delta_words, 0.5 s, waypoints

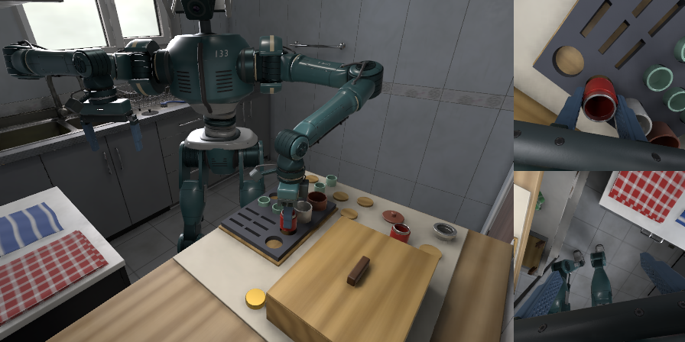R -382 288 681, 0 100 0, -100 0 5, 110. L 73 461 581, 0 100 0, 21 0 98, 42. Base. Camera 534, -1 48 88, 100 3 0

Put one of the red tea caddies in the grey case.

L right 1 down 9 tipaway 0 close 6 B500500500
